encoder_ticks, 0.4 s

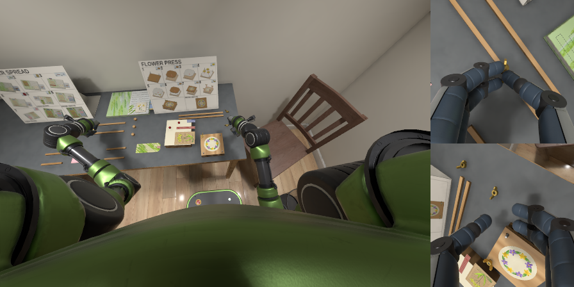R joints -6 -18 131 23 -49 147, 488 -135 105, 46 10 -88, -75 -49 -45, 25, tips 0 -22 146, 12 20 147, -12 20 147. L joints 50 21 86 46 -78 81, 550 640 82, 40 35 -85, 75 -65 8, 0, tips 0 8 145, 12 -6 146, -12 -6 146. Torso joints 598. Base. Camera 92 -3 781, 41 -4 -91, -9 -100 0
1976,1848,3534,2313,1487,3723,25,0,-22,146,12,20,147,-12,20,147,2614,2282,3031,2567,1157,2967,0,0,8,145,12,-6,146,-12,-6,146,598,0,0,2048

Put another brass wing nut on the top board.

1957,1896,3457,2301,1520,3730,25,0,-22,145,12,20,147,-12,20,147,2581,2185,3205,2569,1071,3019,0,0,2,142,12,-1,144,-12,1,143,598,0,0,2048
